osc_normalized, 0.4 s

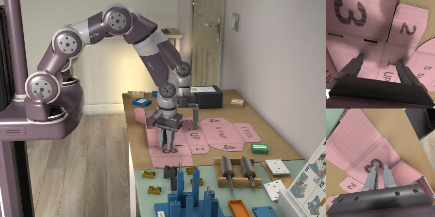R 449 -139 24, -1 14 -99, -87 48 8, 20. L 530 43 17, 0 -22 -98, 100 0 0, 93. Base. Camera 327 -1465 646, 8 94 -34, 100 -8 1

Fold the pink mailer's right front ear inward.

[-0.132, 0.288, -0.020, -0.168, 0.356, -0.646, 0.71, 0.000, 0.000, 0.000, 0.000, 0.000, 0.000, -1.00, 0.000, 0.000, 0.000]
